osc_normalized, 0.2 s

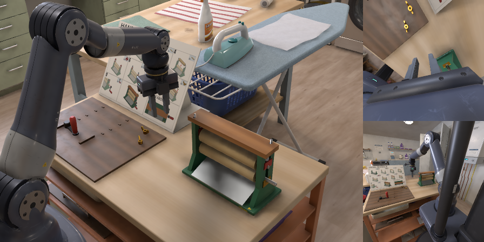R 564 91 168, 0 -1 -100, 95 -33 1, 28. Base. Camera -169 -763 860, 58 60 -55, 70 -71 -4

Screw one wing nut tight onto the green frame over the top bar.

[-0.035, 0.217, -0.195, -0.001, 0.001, -0.085, 0.48, 0.000, 0.000, 0.000]
